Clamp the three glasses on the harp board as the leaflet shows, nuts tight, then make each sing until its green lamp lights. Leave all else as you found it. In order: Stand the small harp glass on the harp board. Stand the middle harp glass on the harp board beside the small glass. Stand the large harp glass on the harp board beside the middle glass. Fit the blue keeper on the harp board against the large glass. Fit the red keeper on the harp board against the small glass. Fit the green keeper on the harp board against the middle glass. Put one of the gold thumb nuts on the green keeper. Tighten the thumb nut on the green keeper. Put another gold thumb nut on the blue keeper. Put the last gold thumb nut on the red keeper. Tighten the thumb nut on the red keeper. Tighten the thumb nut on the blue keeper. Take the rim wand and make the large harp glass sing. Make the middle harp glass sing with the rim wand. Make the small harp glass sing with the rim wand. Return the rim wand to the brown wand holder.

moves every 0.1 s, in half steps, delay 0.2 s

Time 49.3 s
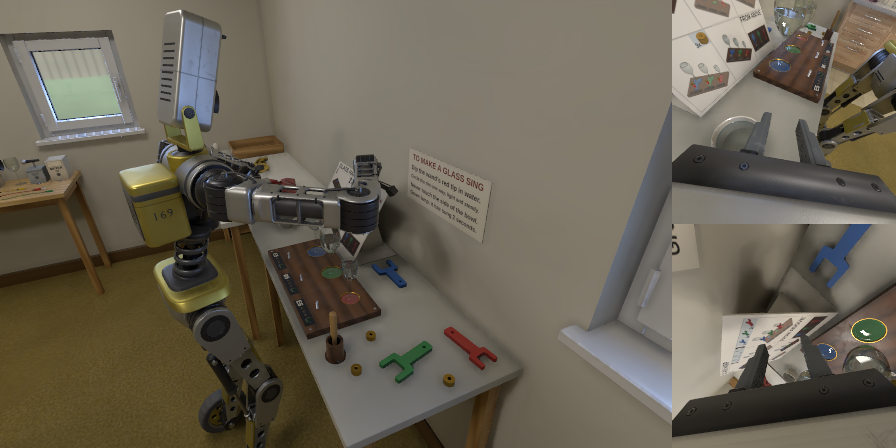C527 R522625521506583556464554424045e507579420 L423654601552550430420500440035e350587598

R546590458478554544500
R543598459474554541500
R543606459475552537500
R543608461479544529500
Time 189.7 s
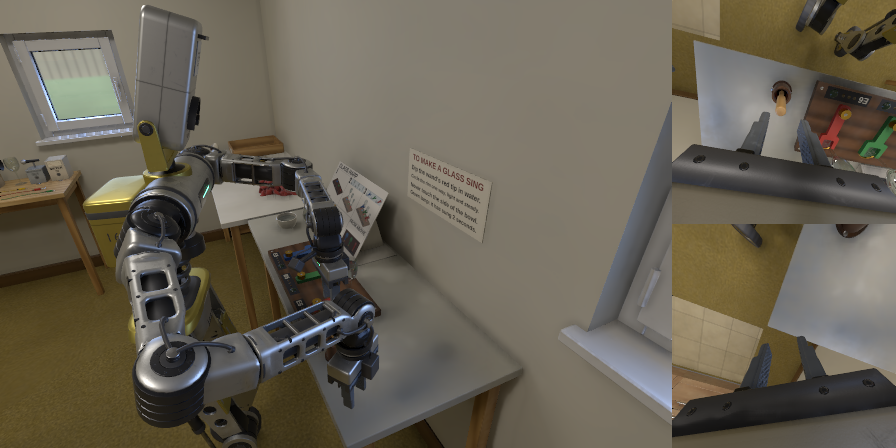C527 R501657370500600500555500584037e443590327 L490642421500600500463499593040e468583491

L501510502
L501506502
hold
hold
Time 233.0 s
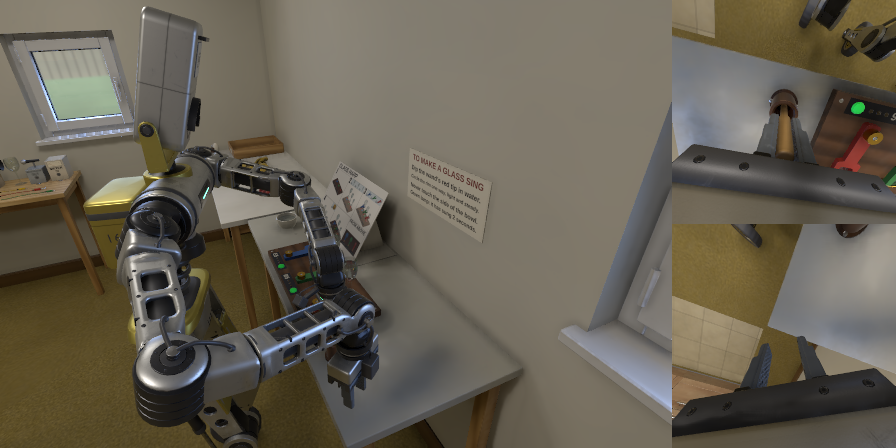C527 R501657370500600500555500584037e443590327 L490665421500600500462500593017e466592487

hold
hold
L500494500
L500482500
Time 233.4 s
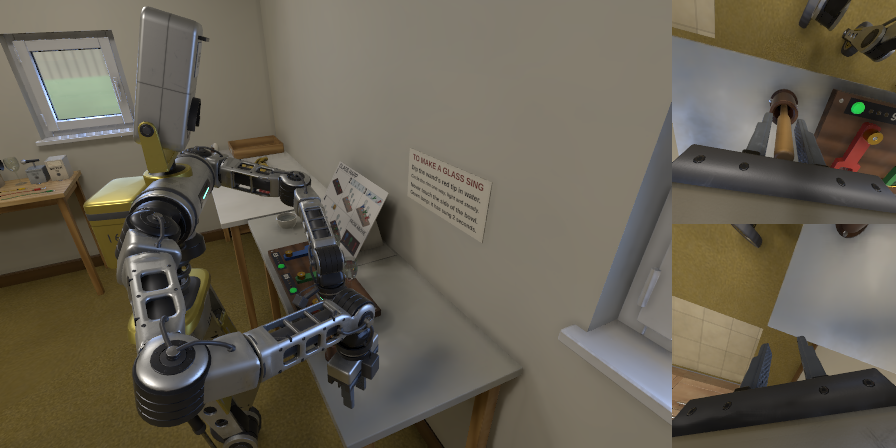C527 R501657370500600500555500584037e443590327 L490665421500600500462500593032e466592487

L500462500
L500440500
L496420506
L485406512
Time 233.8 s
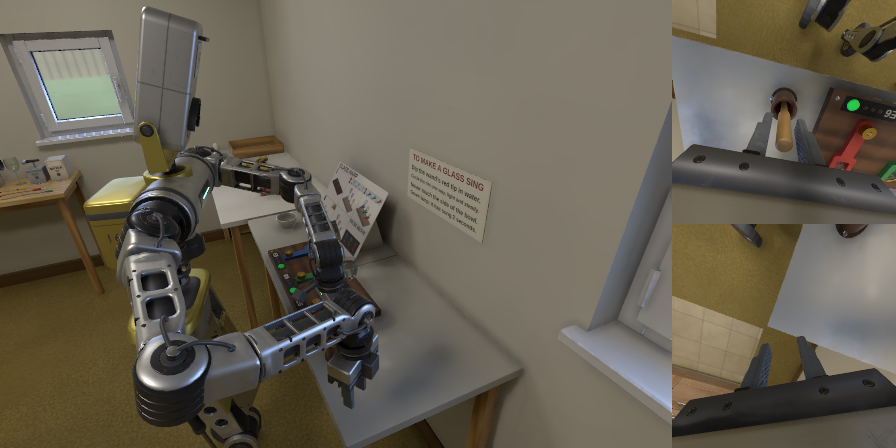C527 R501657370500600500555500584037e443590327 L489659421500600500462500593032e467589488

L460422529
L428462554
L416494566
L422502562
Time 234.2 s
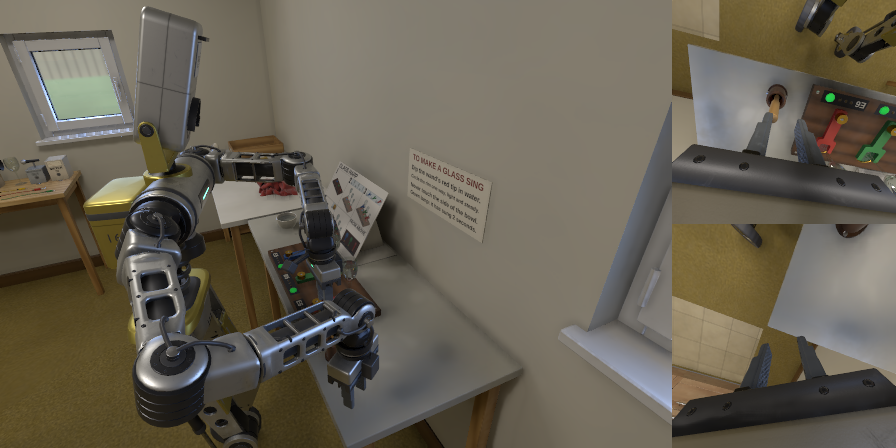C527 R501657370500600500555500584037e443590327 L484642425501600500463500593032e469580494

L440502545
L460504529
L478504516
L492502507
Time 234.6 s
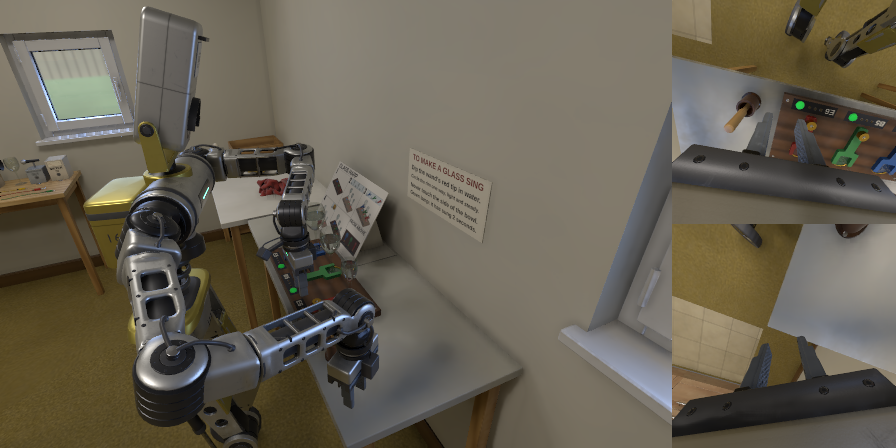C527 R501657370500600500555500584037e443590327 L469642437501600500463501593032e469578508

hold
hold
hold
hold
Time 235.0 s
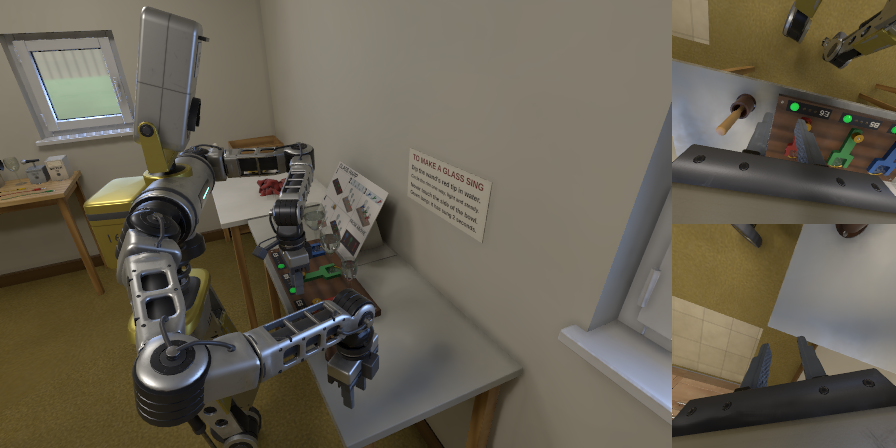C527 R501657370500600500555500584037e443590327 L467642438500600500462500593032e469578510

hold
hold
hold
hold
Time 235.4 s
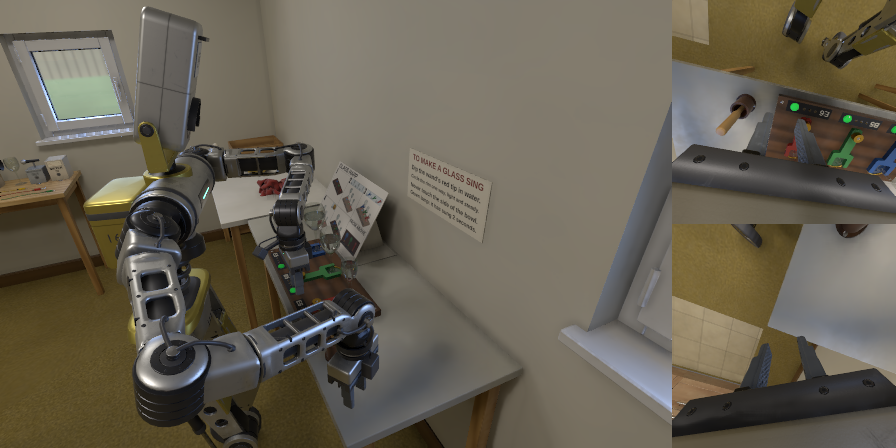C527 R501657370500600500555500584037e443590327 L467642438500600500462500593032e469578510

hold
hold
hold
hold
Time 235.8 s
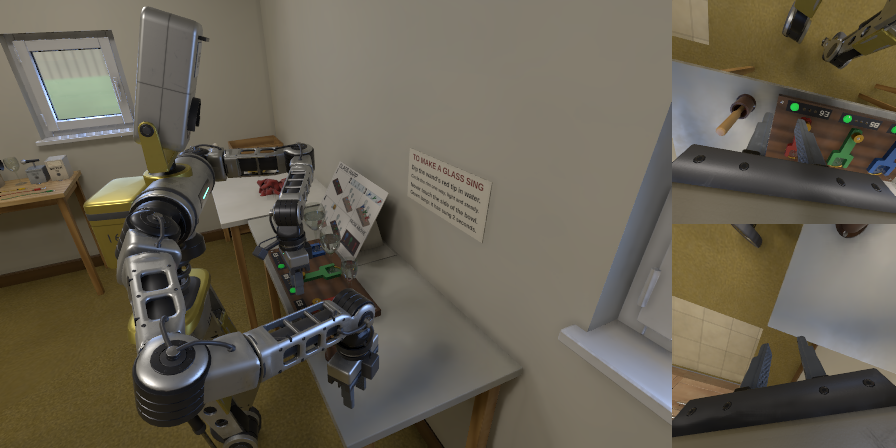C527 R501657370500600500555500584037e443590327 L467642438500600500462500593032e469578510

hold
hold
hold
hold
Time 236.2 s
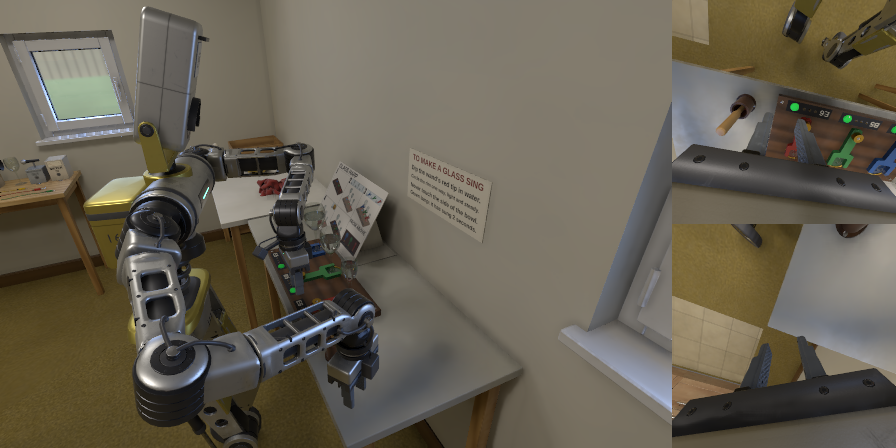C527 R501657370500600500555500584037e443590327 L467642438500600500462500593032e469578510

done
